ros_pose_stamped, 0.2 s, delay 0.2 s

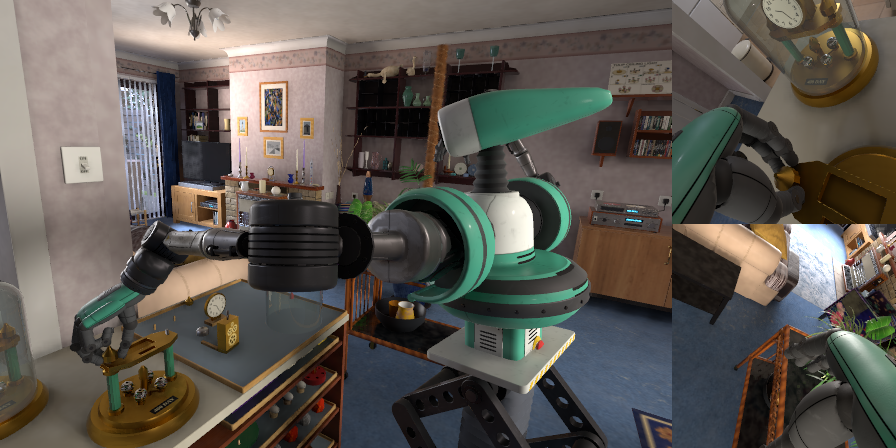R 382 -426 1282, -1 -1 -100, 100 -1 -1, 96, tips 15 -12 123, 21 106 124, 4 106 125, -13 107 122, -28 104 102. L 399 620 958, 0 0 -100, -36 -93 0, 18, tips 16 -29 125, 24 -63 125, 6 -62 126, -10 -40 66, -21 -39 59. Base. Camera -278 738 1332, 70 -67 -22, -68 -73 4
right_pose: {position: {x: 0.3821, y: -0.4261, z: 1.2816}, orientation: {x: 0.712, y: 0.702, z: -0.007, w: 0.002}}
right_gripper: {position: 0.0960}
right_thumb: {thumb_x: 0.0150, thumb_y: -0.0120, thumb_z: 0.1231}
right_index: {index_x: 0.0211, index_y: 0.1057, index_z: 0.1242}
right_middle: {middle_x: 0.0040, middle_y: 0.1063, middle_z: 0.1253}
right_ring: {ring_x: -0.0125, ring_y: 0.1067, ring_z: 0.1216}
right_little: {little_x: -0.0281, little_y: 0.1044, little_z: 0.1022}
left_pose: {position: {x: 0.3988, y: 0.6203, z: 0.9582}, orientation: {x: 0.983, y: -0.185, z: 0.001, w: 0.000}}
left_gripper: {position: 0.0181}
left_thumb: {thumb_x: 0.0155, thumb_y: -0.0293, thumb_z: 0.1246}
left_index: {index_x: 0.0236, index_y: -0.0625, index_z: 0.1251}
left_middle: {middle_x: 0.0061, middle_y: -0.0622, middle_z: 0.1255}
left_ring: {ring_x: -0.0100, ring_y: -0.0398, ring_z: 0.0658}
left_little: {little_x: -0.0210, little_y: -0.0394, little_z: 0.0592}
base: {forward: 0.0000, left: 0.0000, turn_left: 0.000}

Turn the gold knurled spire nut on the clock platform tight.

right_pose: {position: {x: 0.3797, y: -0.4263, z: 1.2824}, orientation: {x: 0.712, y: 0.702, z: -0.006, w: 0.002}}
right_thumb: {thumb_x: 0.0149, thumb_y: -0.0120, thumb_z: 0.1231}
left_pose: {position: {x: 0.3967, y: 0.6209, z: 0.9604}, orientation: {x: 0.853, y: -0.522, z: 0.001, w: 0.001}}
left_gripper: {position: 0.0005}
left_thumb: {thumb_x: 0.0157, thumb_y: -0.0461, thumb_z: 0.1193}
left_index: {index_x: 0.0221, index_y: -0.0558, index_z: 0.1227}
left_middle: {middle_x: 0.0061, middle_y: -0.0556, middle_z: 0.1220}
left_ring: {ring_x: -0.0100, ring_y: -0.0402, ring_z: 0.0614}
left_little: {little_x: -0.0203, little_y: -0.0395, little_z: 0.0550}
base: {forward: -0.0001, left: 0.0000, turn_left: -0.001}
